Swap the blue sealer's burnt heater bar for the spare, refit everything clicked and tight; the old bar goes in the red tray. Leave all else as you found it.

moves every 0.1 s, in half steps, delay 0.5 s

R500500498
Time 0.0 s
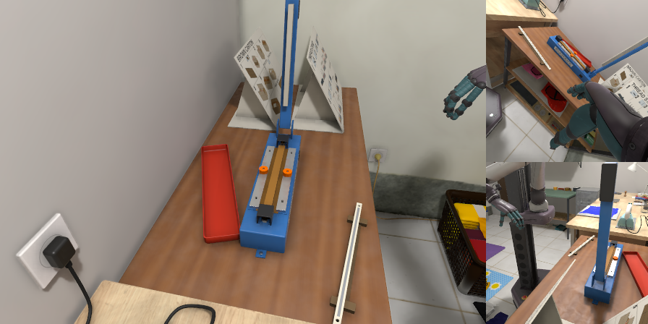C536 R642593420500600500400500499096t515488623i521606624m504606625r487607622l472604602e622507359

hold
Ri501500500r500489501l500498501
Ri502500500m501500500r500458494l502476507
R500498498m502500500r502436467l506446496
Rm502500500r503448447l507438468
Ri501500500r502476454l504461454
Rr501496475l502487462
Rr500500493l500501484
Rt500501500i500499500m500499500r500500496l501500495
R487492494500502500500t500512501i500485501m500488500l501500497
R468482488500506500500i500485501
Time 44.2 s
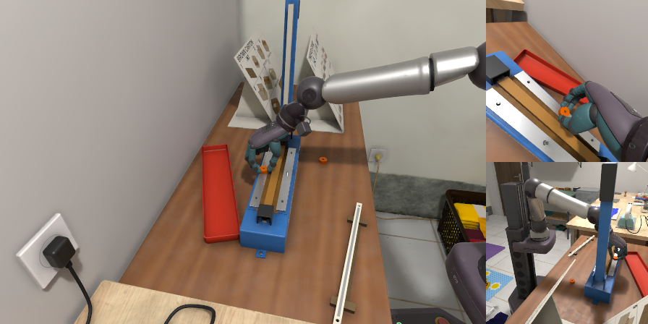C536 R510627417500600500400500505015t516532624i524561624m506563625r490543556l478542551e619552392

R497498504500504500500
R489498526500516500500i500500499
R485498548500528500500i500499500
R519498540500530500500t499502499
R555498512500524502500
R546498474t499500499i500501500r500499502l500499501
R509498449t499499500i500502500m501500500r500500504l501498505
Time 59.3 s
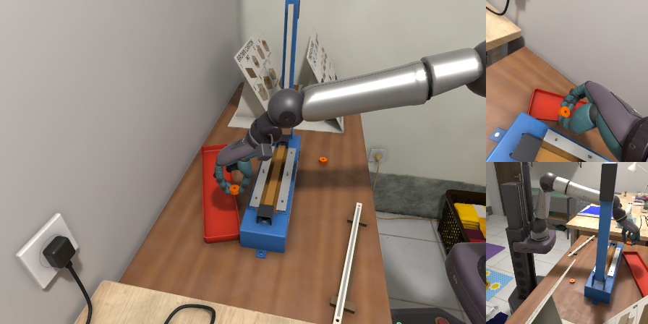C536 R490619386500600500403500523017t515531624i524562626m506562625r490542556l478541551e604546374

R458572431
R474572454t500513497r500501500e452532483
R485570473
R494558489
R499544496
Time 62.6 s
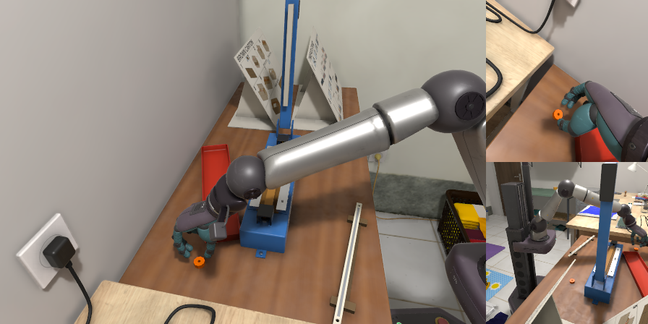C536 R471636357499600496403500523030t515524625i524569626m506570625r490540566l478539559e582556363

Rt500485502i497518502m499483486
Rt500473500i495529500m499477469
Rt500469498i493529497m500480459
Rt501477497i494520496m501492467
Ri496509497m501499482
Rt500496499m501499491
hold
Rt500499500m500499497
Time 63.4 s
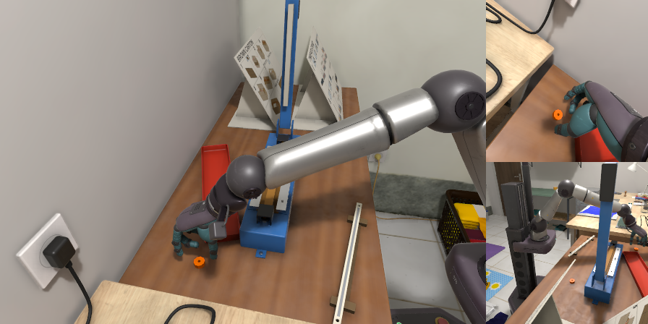C536 R471636357499600496403500523050t515506626i520592627m505549603r490540566l478539559e582556364

R504498503t500505501i500495501
R513490519494500501500t500512501i500488501
R524480537487500502500t500514501i500488501
R539468564481500505500t500513500
R552462583475502505500t500512500i500492499
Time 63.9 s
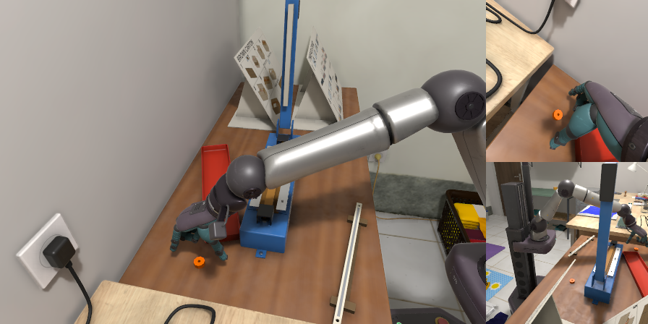C536 R471636357499600496403500523071t515488623i515604624m507544575r490540566l478539559e582556364

R561460599470502507500t500512500i500490500
R568460606466502508500t500513500i500490500e582506607
R569462610466500508500t500511500i500489500
R571466613466500508500t500509500i500489500
R571472613466500508500t500508500i500488500
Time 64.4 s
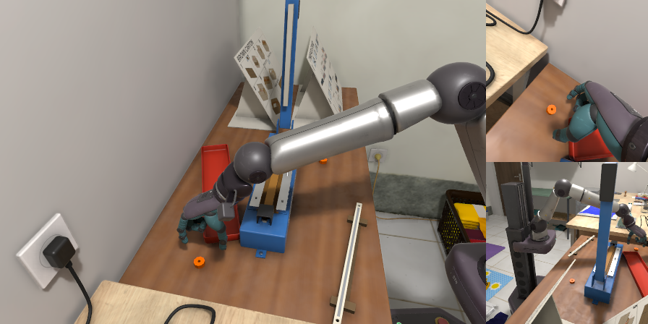C536 R475633363498599489403500523048t515504624i515590626m506544574r490540566l478539559e586555368

R572474615466500508500t500509500i500487500
R572478615464502508500t500510500i500488500
R572480615464502508500t500510500i500493500
R571486613466502508500t500505499i501492498
R567490608468500508500t502519493i504478491m500500497r500501498l501500498
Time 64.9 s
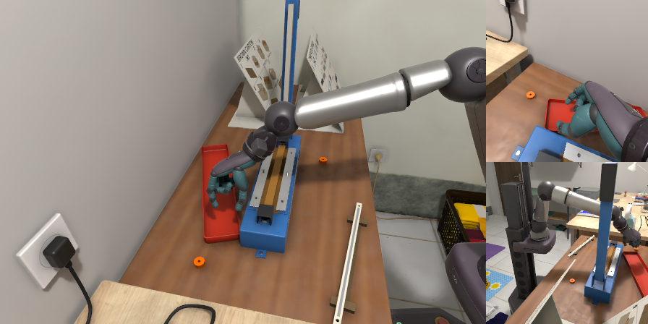C536 R488626384492594467403501524024t515520624i515574626m506544574r490540566l478539559e603555389

R561494599472500507500t500504498i501494498m500500499r500500499l501500500e546562557
R553500587477500504500t501514495i502488495m500500498r500500498l501500499e534558547
R539510566485500503500t501514495i502489495m500500497r500500497l501500497
R526518546l501500497
R514516525t499492503i498510503m500500502r500500502l500500502
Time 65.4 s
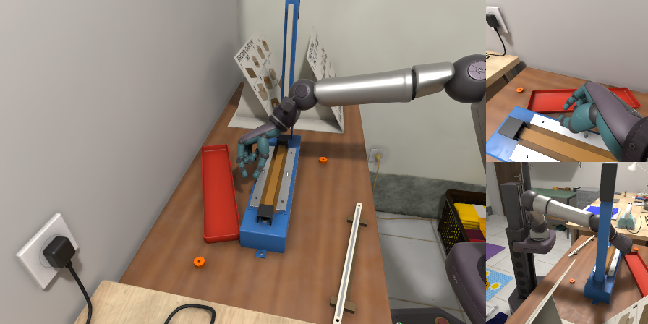C536 R502621407487582445403501525003t515533624i516558625m506544574r490540566l478539559e619565406

Rt500492502i498511503r500500502l500500502
R504502503i498510503m500500504r500500502
Rt500497501r500500501l500500501
hold
hold
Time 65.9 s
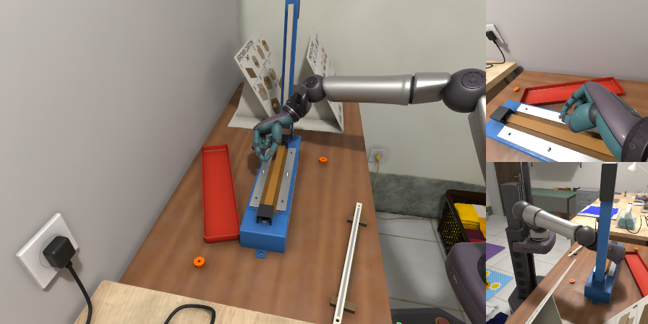C536 R511623422484574435403501525000t516540622i518550622m506544570r490540562l479539556e626575415

R503508496l500500501
R501516496
R503524496
R501524496
R503520496
R502514498
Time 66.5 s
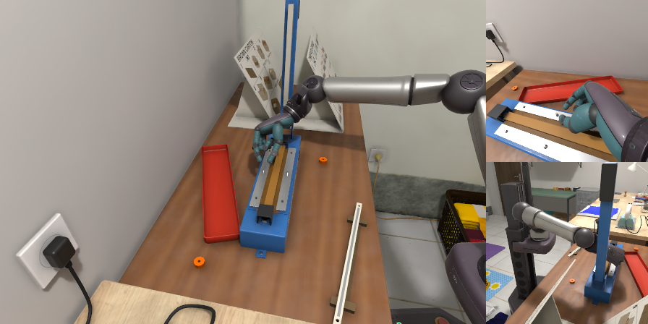C536 R511623423484574435403501525004t515533624i516561626m506544574r490540566l479539559e627576416

hold
hold
hold
R500500498t499505500i500495500
hold
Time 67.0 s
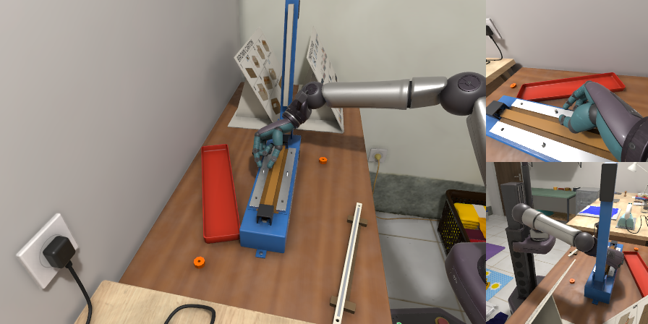C536 R511628423484574435403501525004t515533624i516561626m506544574r490540566l478539560e627578417

Ri500494500
Rt499506500i501493500
Ri501494500
Rt500504498i501495498
Rt500509496i502491496m500500497r500501498l501500498
Rt500513494i502486494r500500497
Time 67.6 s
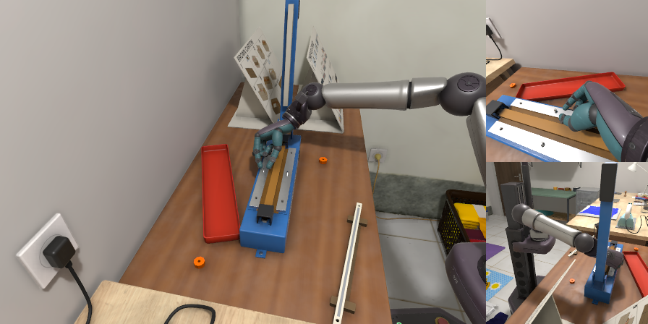C536 R511628423484574435403501525000t516536625i516558626m506544574r490540566l478539560e627578417

Ri502487494m500500497l501500497
Rm500500497r500500497l501500497
Rm500500497r500500497
hold
Rm500500497r500500497l500500498
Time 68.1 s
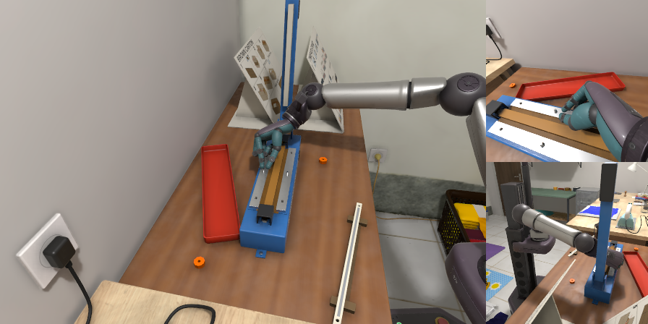C536 R511629423484574435403501525000t517536625i517553626m506544573r490540565l479539559e627578417

hold
hold
Ri502488496m500500498r500500498l501500502
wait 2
Rl501500502
hold
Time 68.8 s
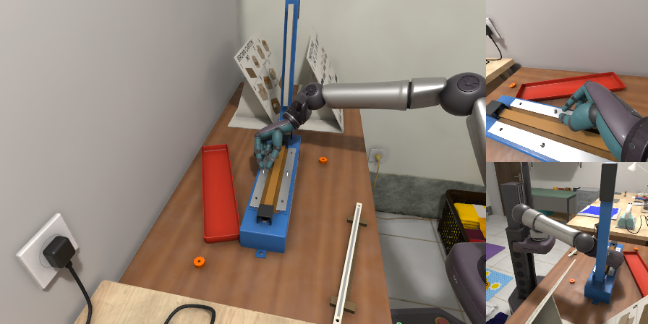C536 R511628423484574435403501525000t517536625i517555626m506544567r490540559l479539554e627578417

Rl501499501
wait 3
R503498496498500500500
R502496498496500499500
R502494498494500501500
R502490500491498502500
R502482498
R502476498
R501470496
R500468498
